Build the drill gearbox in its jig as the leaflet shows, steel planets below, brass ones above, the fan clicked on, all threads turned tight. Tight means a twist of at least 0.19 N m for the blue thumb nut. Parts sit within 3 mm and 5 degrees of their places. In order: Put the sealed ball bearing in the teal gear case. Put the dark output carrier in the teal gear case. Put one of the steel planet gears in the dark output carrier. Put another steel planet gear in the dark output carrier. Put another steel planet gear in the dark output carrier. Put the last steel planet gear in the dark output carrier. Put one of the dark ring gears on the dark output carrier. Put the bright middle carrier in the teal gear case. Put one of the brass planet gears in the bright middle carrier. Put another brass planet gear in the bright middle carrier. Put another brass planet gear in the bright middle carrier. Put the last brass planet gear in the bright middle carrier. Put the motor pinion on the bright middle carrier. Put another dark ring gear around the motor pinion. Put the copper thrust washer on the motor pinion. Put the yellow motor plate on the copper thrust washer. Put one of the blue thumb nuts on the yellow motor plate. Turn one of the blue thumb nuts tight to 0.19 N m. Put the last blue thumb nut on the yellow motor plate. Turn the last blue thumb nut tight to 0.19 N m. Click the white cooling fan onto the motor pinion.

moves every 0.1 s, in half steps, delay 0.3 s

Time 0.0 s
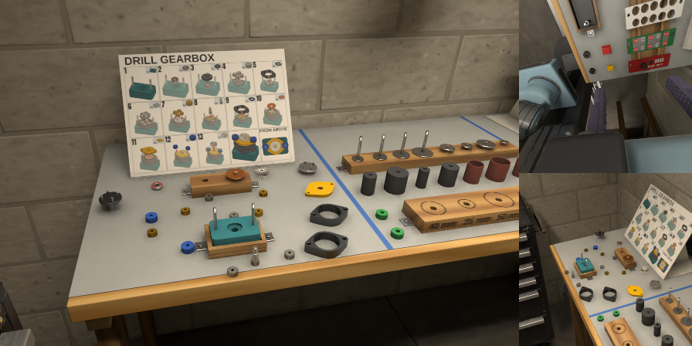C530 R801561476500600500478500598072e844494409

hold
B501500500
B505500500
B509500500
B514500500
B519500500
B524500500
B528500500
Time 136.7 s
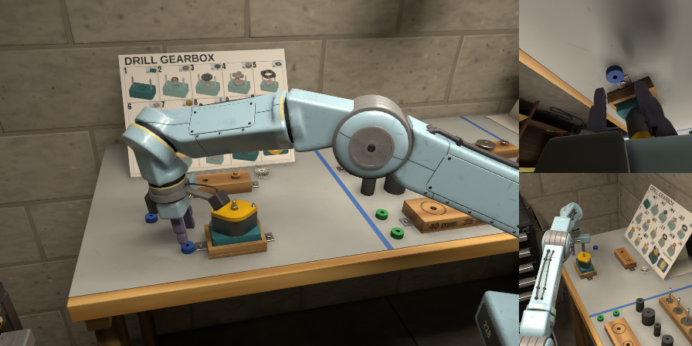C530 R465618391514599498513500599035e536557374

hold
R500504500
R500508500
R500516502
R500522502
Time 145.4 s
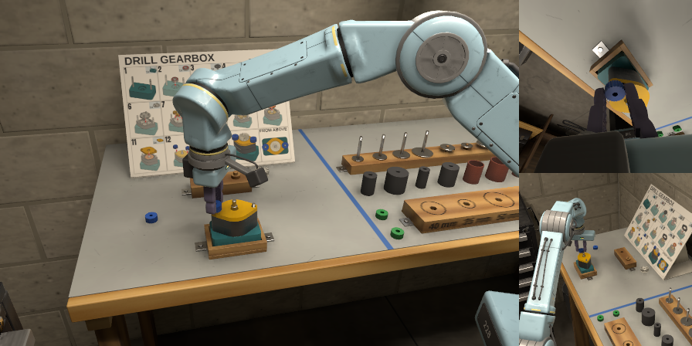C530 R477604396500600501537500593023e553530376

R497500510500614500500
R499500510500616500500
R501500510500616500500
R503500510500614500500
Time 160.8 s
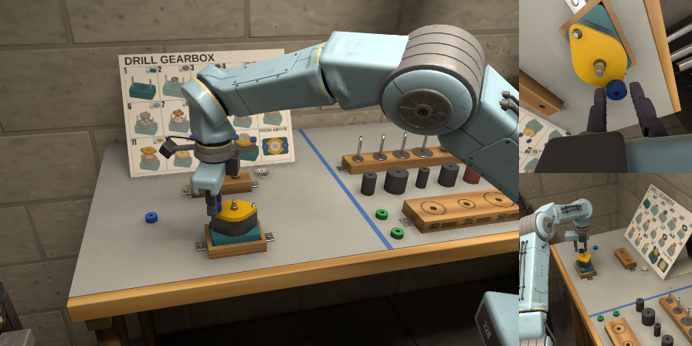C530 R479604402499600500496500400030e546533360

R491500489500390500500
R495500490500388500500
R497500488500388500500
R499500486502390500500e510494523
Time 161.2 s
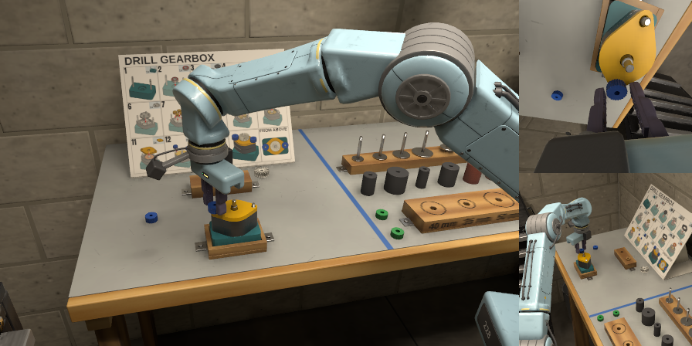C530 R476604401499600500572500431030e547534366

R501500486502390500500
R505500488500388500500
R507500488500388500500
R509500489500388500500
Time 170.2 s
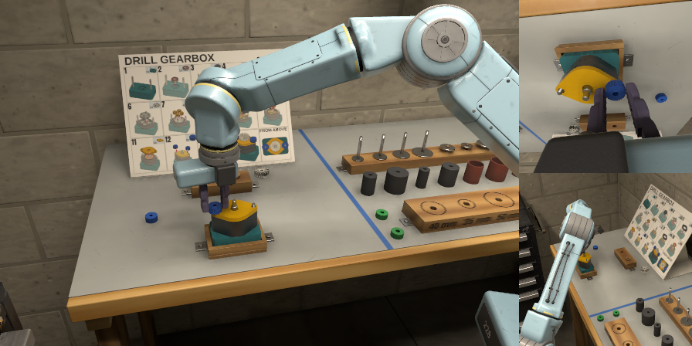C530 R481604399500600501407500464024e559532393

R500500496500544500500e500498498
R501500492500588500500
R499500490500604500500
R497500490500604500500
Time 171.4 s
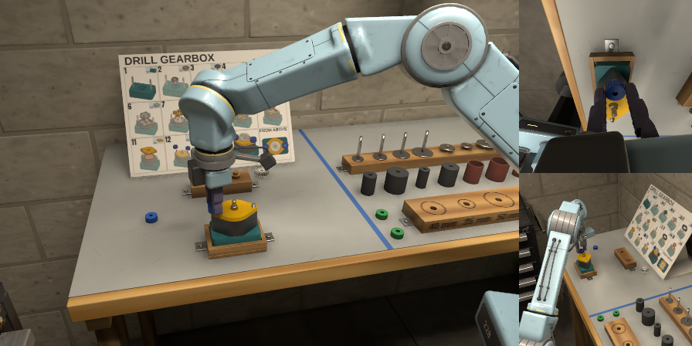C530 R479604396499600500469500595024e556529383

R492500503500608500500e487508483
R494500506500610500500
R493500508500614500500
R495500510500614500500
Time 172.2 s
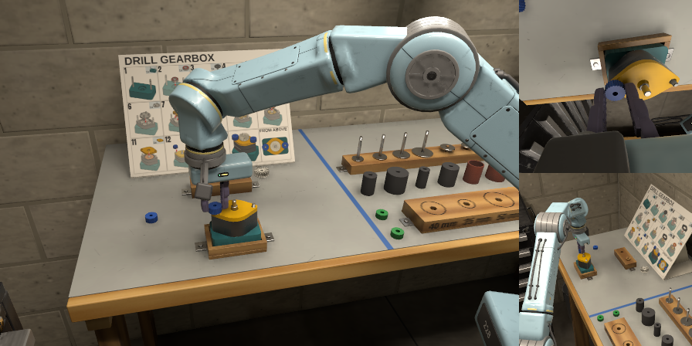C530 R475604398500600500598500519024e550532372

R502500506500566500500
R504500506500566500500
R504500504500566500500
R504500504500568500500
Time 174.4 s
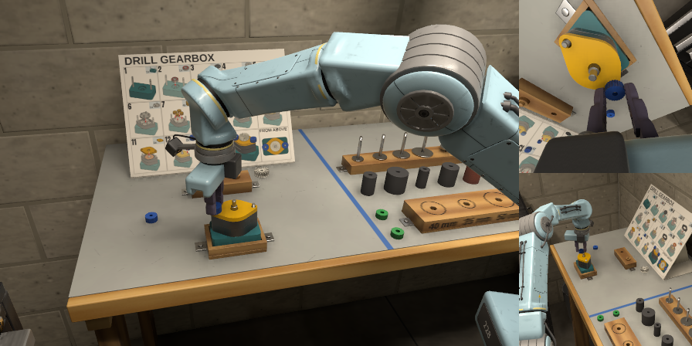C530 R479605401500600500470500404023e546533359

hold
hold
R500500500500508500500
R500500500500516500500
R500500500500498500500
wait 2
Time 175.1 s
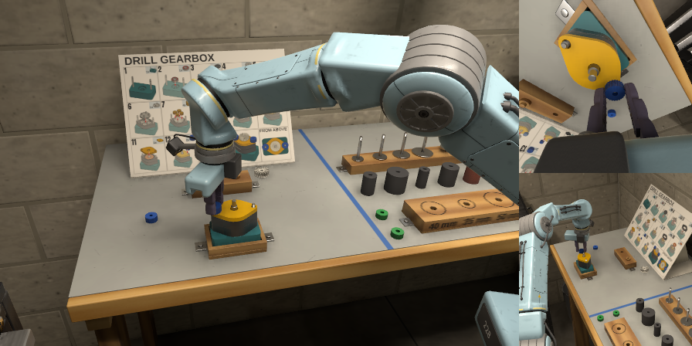C530 R479605401500600501467500406023e546533358

hold
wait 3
R502500500500514500500
R504500498500530500500
R504500498500538500500
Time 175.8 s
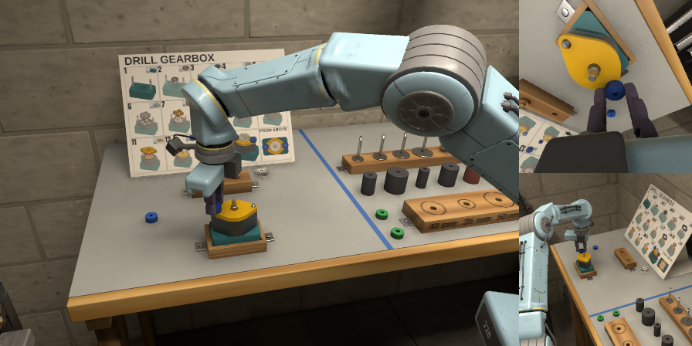C530 R479605401500600501469500405023e546533358

R502500498500536500500
R502500498500522500500
hold
hold
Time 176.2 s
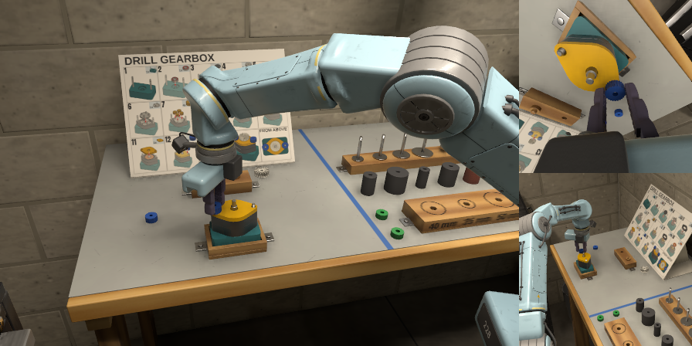C530 R480604401499600500453500411024e546534357

hold
R502500498500510500500
R502500498500516500500
hold
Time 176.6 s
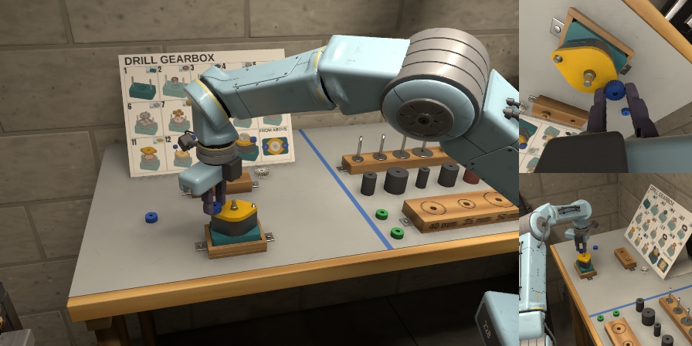C530 R480605401499600501445500416024e545534356

hold
R500500500500502500500
hold
hold
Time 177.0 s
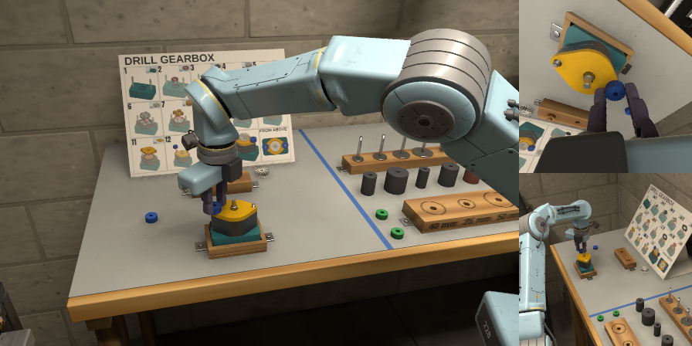C530 R480605401499600501440500420024e545534355

hold
hold
hold
hold
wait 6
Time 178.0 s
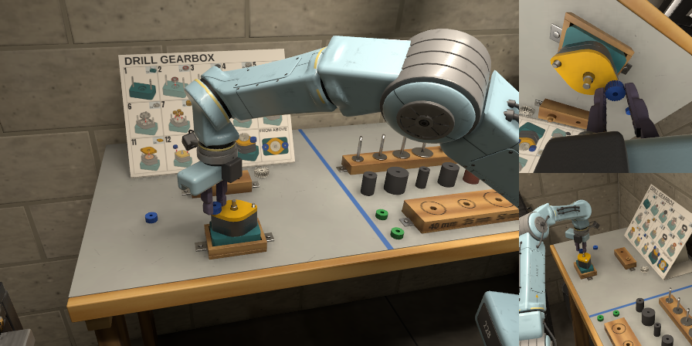C530 R480605401499600501439500421024e545534355

hold
hold
hold
hold
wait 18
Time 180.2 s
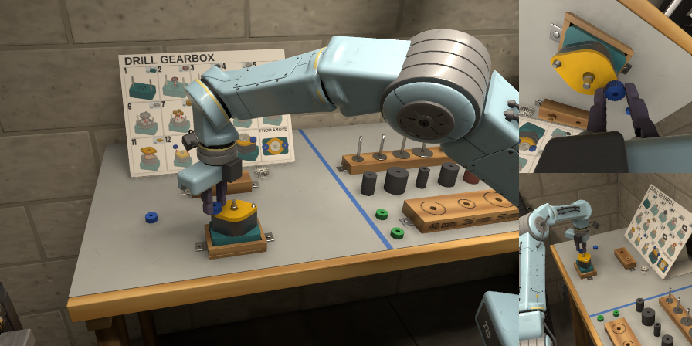C530 R480605401499600501439500421024e545534355

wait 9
R500500500500500500510
R500500500500500500505
hold
R500500500
hold
hold
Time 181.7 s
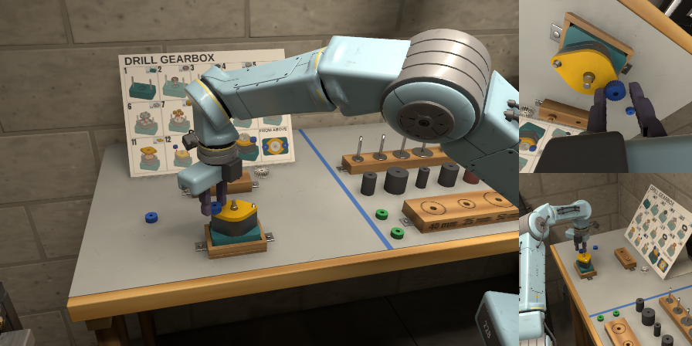C530 R480605401499600501439500421029e545534355

R500498502
R500488502
R496476504500500500506
R479472513504498506500
R458478523509496511500
R433502537513496517500
R412532548516494523500
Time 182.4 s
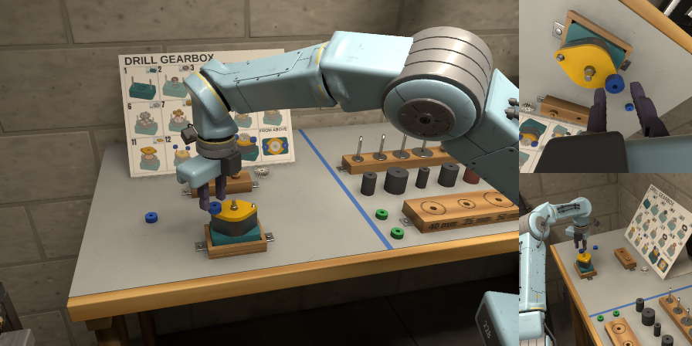C530 R479601402499600501439500421034e546533355

R404558553518492527500
R404568551518492527500
R416564546516494525500
R431558537513494521500
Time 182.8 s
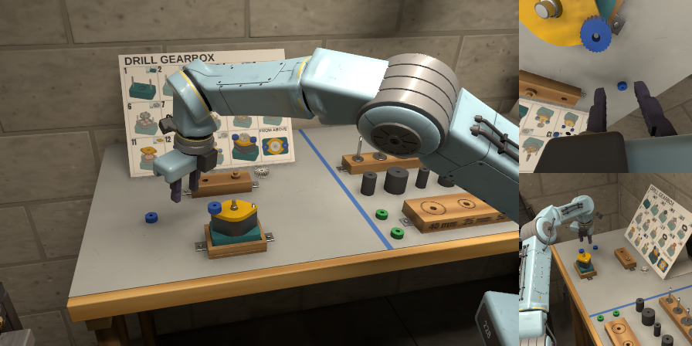C530 R464604411485598511442500418035e541542360

R452540525509496515500
R471528516505498508500
R488512505504498506500
R496504502
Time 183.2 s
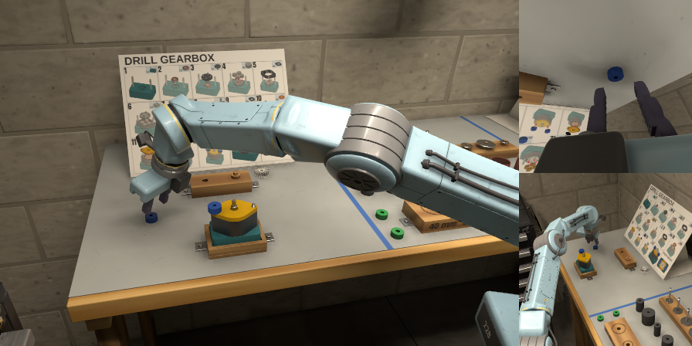C530 R447617420469593520446500416035e534559368

hold
hold
R500504500
R500510500500502500500
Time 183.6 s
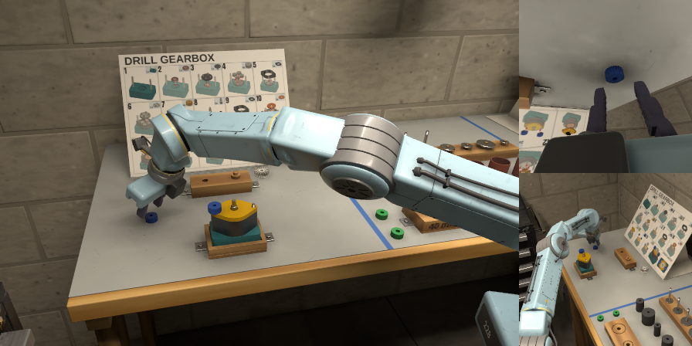C530 R444619421465591522447500415035e533564370

R500520500
R500524500
R498522500
R498514500
R500506498
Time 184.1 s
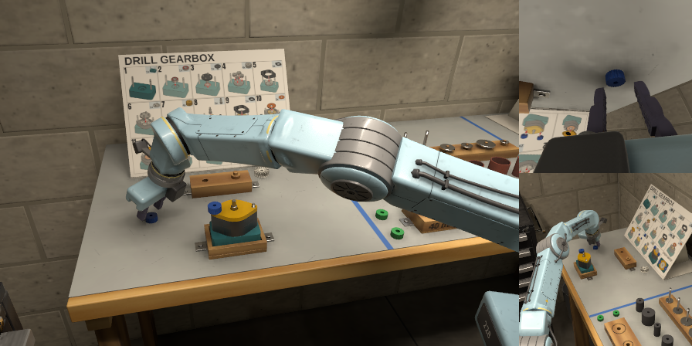C530 R444621421465591522446500416035e532565370

R500500498
hold
hold
R500500500500500500465
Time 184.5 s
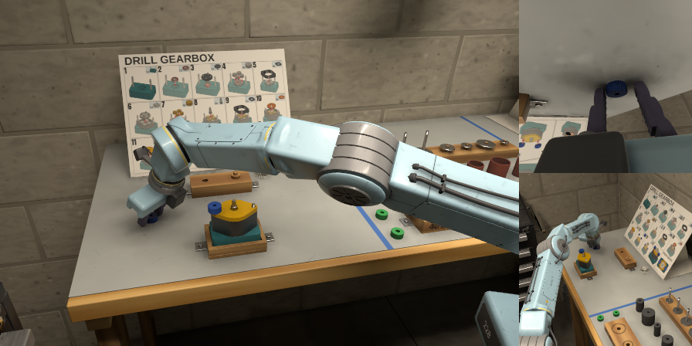C530 R444625421465591522446500416035e532566370

hold
hold
hold
hold
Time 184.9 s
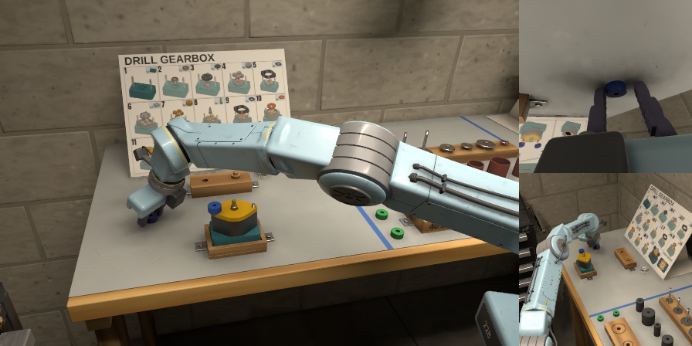C530 R444624421465591522446500416033e532566370

hold
R502488498
R508472497500498500500
R529452492500492500500
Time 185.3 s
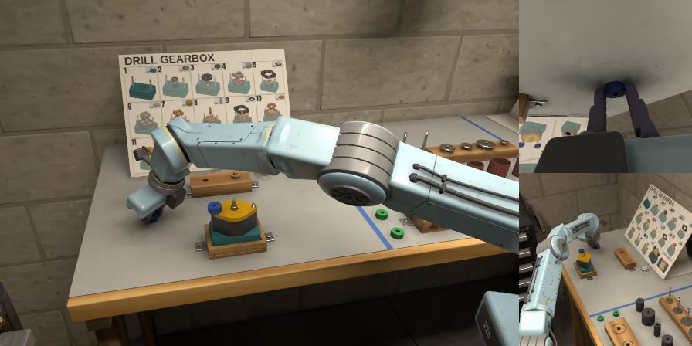C530 R444624421465591522446500416024e532566370

R549438487500488500500
R568430481500486500500
R580432476498482498500
R594434473498478498500
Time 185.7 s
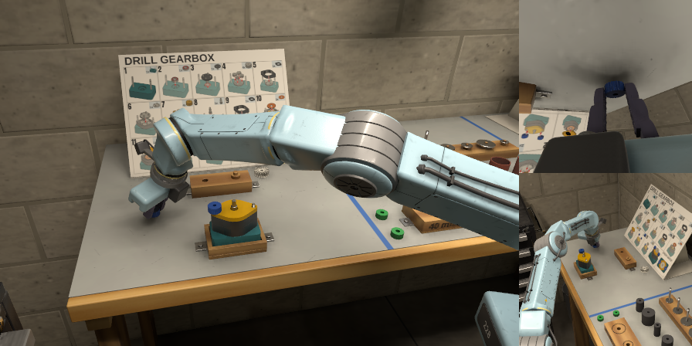C530 R447619420465591522449500414024e534559367

R606436472500474498500e591380490
R617444466500472498500
R621458465498472498500
R606484470498476498500
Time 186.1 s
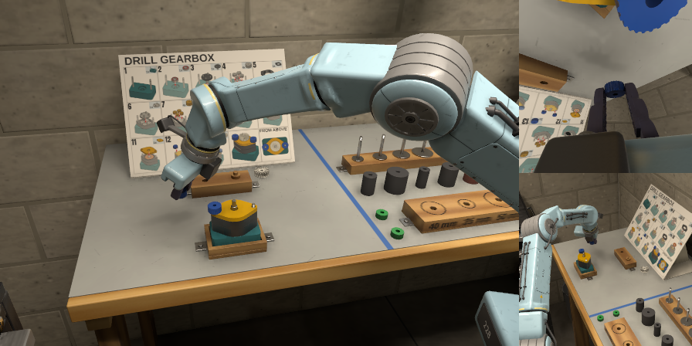C530 R464604415462591516461500408024e547533361

R584512476500480498500
R555530484500486498500
R525532494
R506522500498498500500
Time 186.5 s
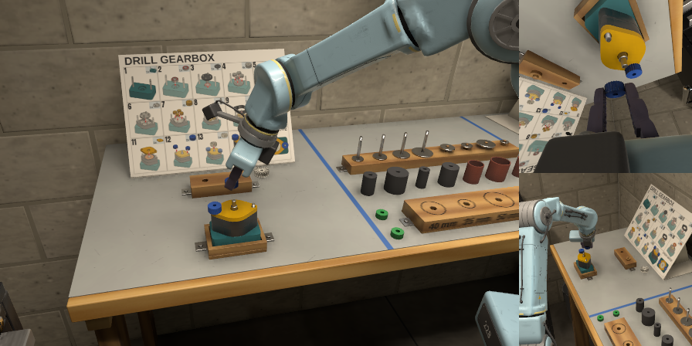C530 R489595407460591508480500402024e568512361

R502510500
R502502500500500500500
hold
hold
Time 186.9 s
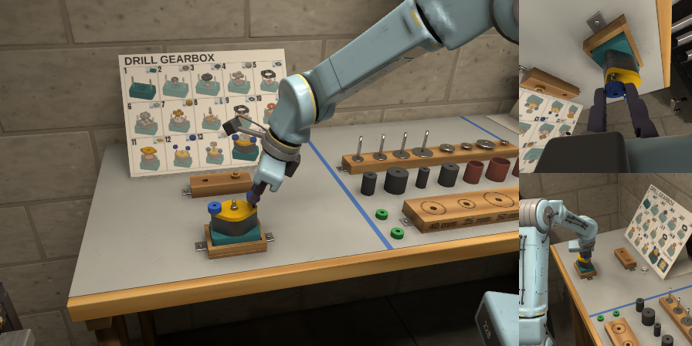C530 R496601405460591505487500401024e572509363

R498502500
R496506498
R496508496
R498508498
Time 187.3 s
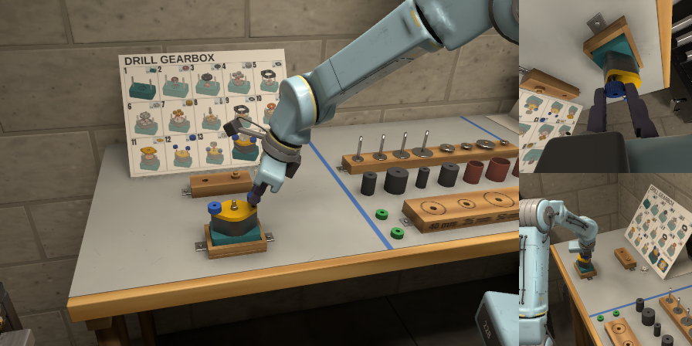C530 R496601405460591505487500401024e572509363

R500508500
R500508500
R500508500
hold
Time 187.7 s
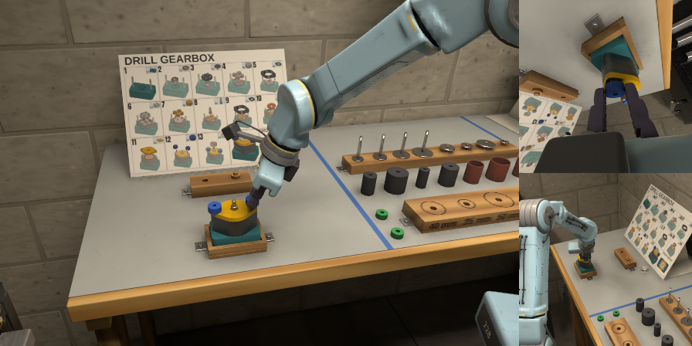C530 R496603405460591505487500401024e571510363

hold
hold
R500502500
R500494500500500500500
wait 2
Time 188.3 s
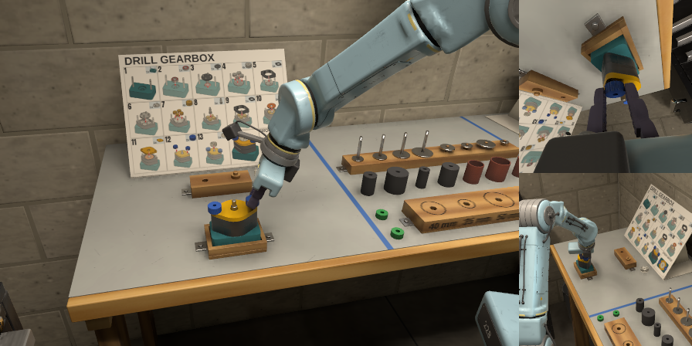C530 R496603405459591505487500401024e571510363

hold
hold
hold
hold
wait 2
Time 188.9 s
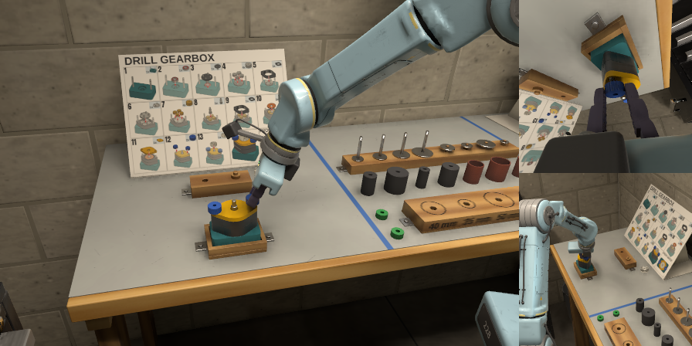C530 R496602405459591505487500401024e571510363

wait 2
R500502500
R500504500
R500506500
R500506500
R500506500
R500508500
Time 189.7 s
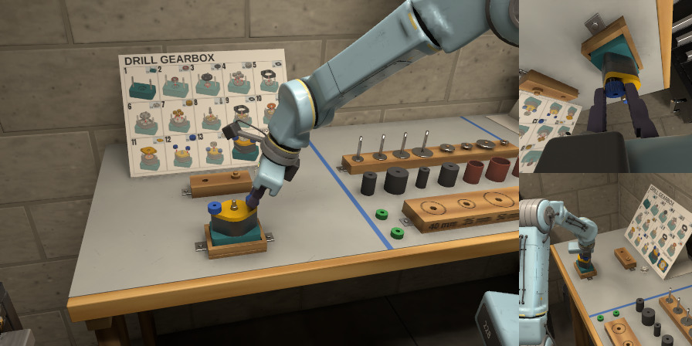C530 R496603405459591506487500401024e571510363

hold
hold
hold
R500500500
R500494500
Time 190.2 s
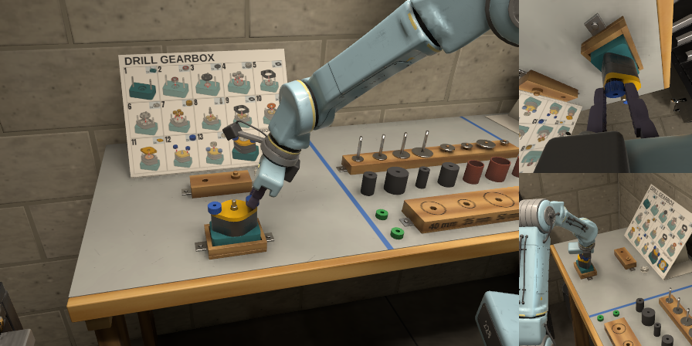C530 R496603405459591505487500401024e571510363

R498492500
hold
hold
hold
hold
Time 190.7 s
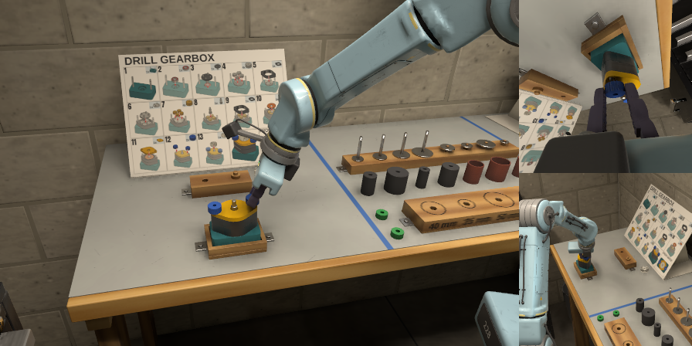C530 R496602405459591505487500401024e571510363

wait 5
R502502500
R502504498
R500506498
R500508500
R500508500
R500510500
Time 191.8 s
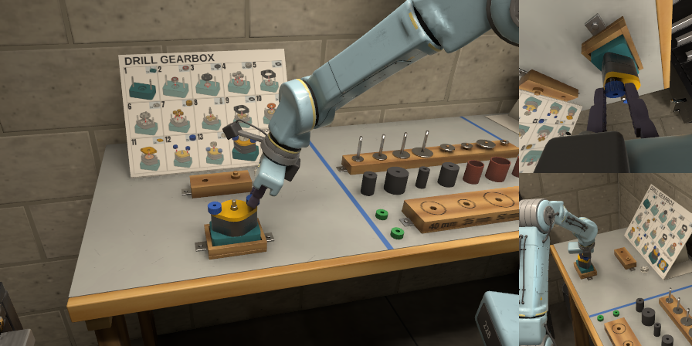C530 R496602405459591506487500401024e571510363

hold
hold
hold
R500502500500500500500
R500496500
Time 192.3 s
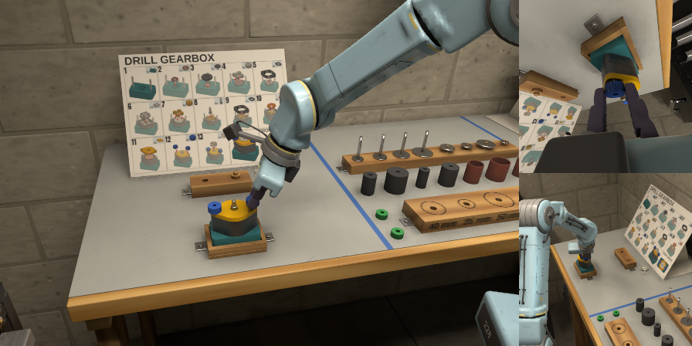C530 R496603404458591505487500401024e571510363

R500494500
hold
hold
hold
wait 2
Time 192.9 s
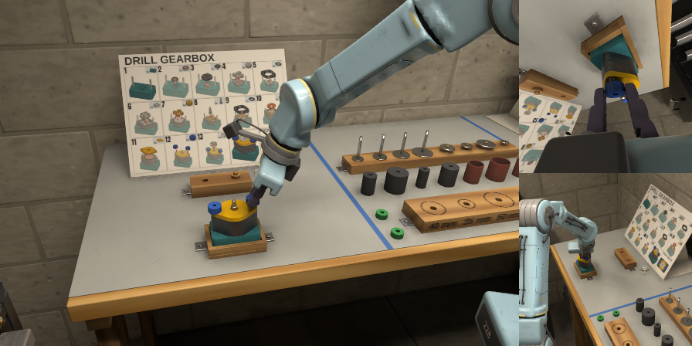C530 R496602404458591505487500401024e572509363

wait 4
R500502500
R500504500
R500506500
R500506500
R500506500
R500510500
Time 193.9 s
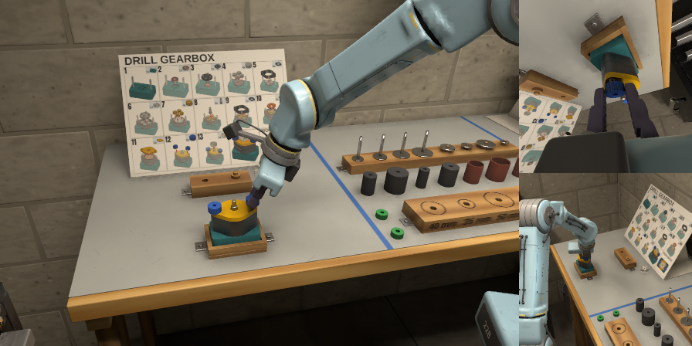C530 R496602404458591505487500401024e572510363

hold
hold
hold
R500502500
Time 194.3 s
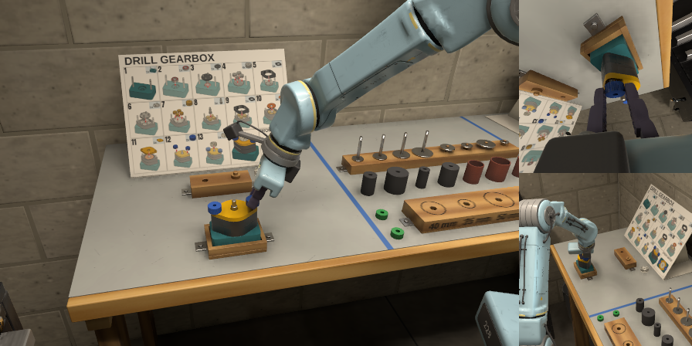C530 R496603404458590505487500401024e571510363

R500496500500500500500
R500494500
hold
hold
hold
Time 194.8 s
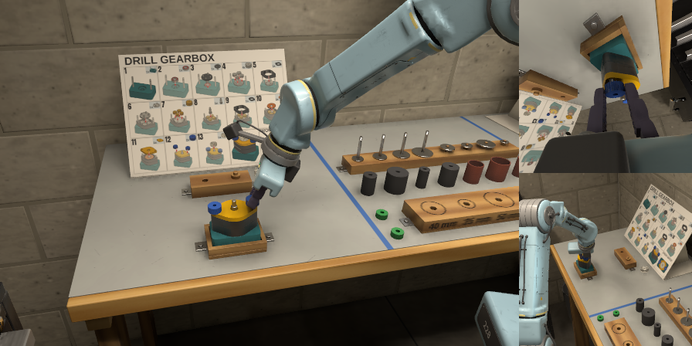C530 R496602404458590505487500401024e572510363

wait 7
R500502500
R500504500
R500506500
R500508500
R500508500
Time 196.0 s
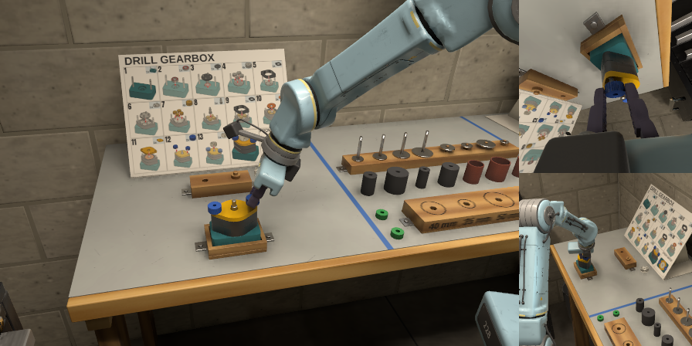C530 R496602404458590505487500401024e572509363

hold
hold
hold
R500500500
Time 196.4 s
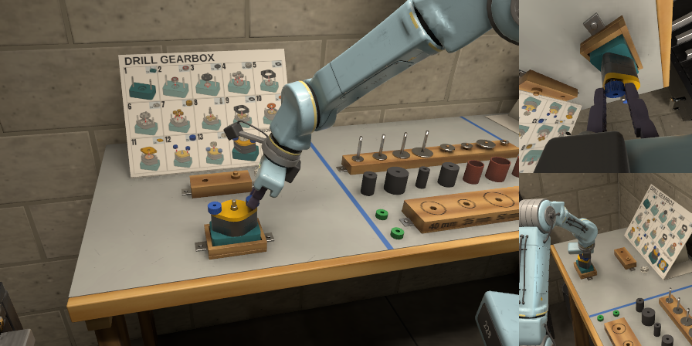C530 R496603404457590505487500401024e572510364

R500494500500500500500
R500492500
hold
hold
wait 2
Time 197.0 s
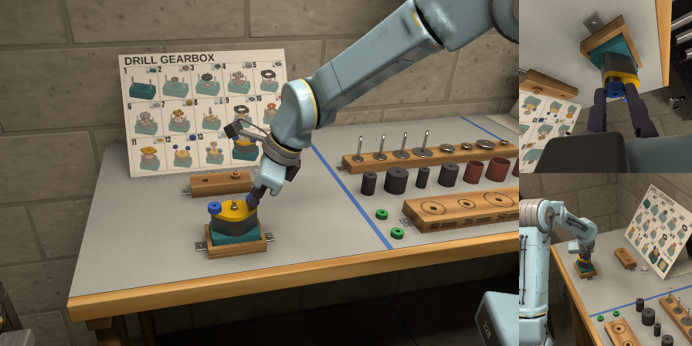C530 R496602404457590505487500401024e572509363

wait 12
R500500502
R502502504
R502506504
R502508502
R500508500
R500506500
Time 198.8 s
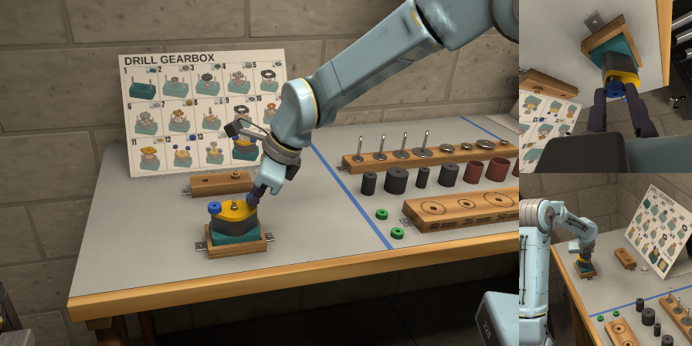C530 R496602405457590505487500401024e572509364

R500506500
hold
R500502500
hold
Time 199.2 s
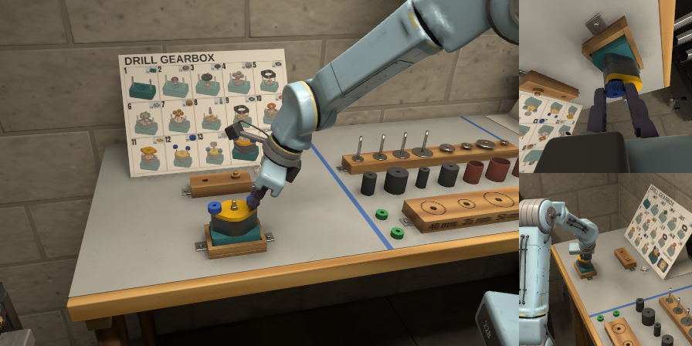C530 R496603405457590505487500401024e572510364

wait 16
R500502500500500500510
R500502500500500500506
R500500500
R500500500501500492500
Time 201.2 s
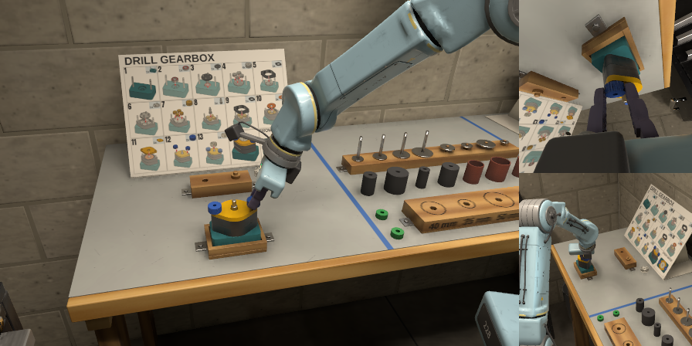C530 R496604405457590505487500401024e572510364

R500500500497500480500
R498502500496500466500
R500502502495500454500
R500500502495500454500e446544494
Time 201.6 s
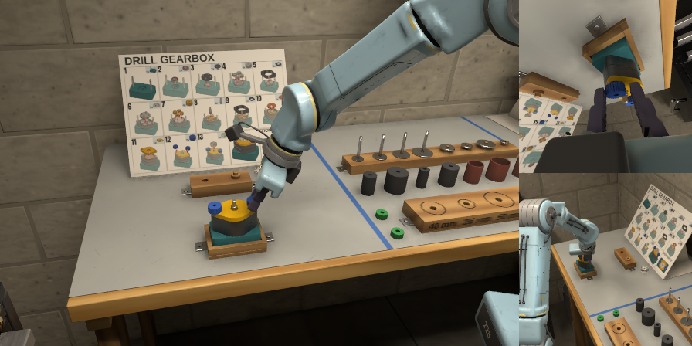C530 R496604405459591505487500401030e571510364

R500500504497500462500
R500500504498492474500
R498500500499480488500
R494500500500450498500
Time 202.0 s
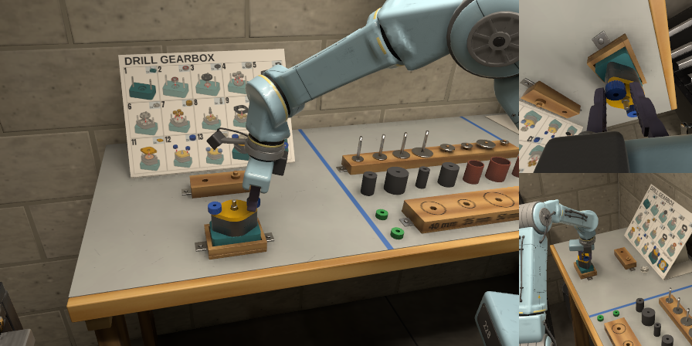C530 R496604405488599502487500401030e561518360

R490500499500416500500
R488500497500398500500
R488500493500392500500
R489500491500392500500
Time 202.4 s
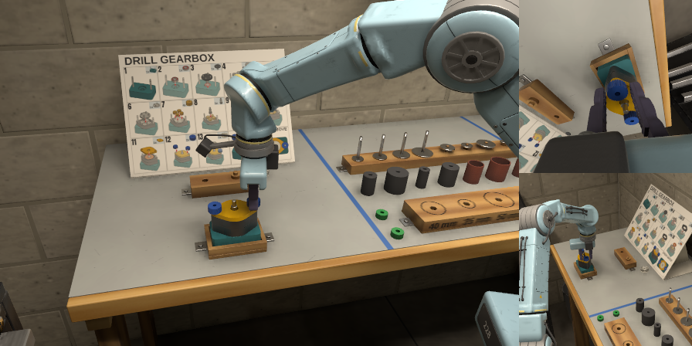C530 R496604406500600500507500400030e557521362

R491500489500392500500
R495500488500390500500
R497500486500390500500
R499500486500392500500
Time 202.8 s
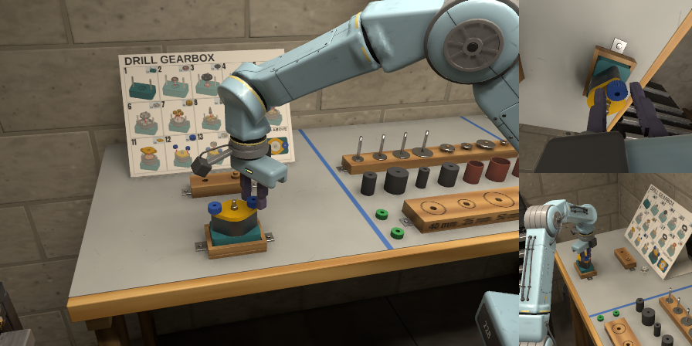C530 R493604404500600500577500436030e559521368

R503500486500392500500e516496529
R505500488500390500500
R507500490500390500500
R509500491500392500500
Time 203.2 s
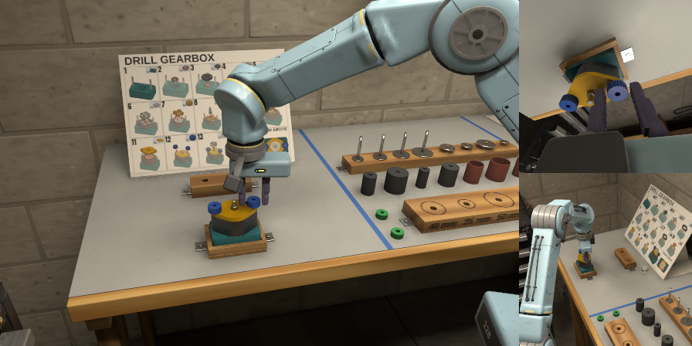C530 R492604402500600500599500514030e561520373

R513500493500392500500
R514500495500392500500
R514500497500392500500
R512500501500392500500
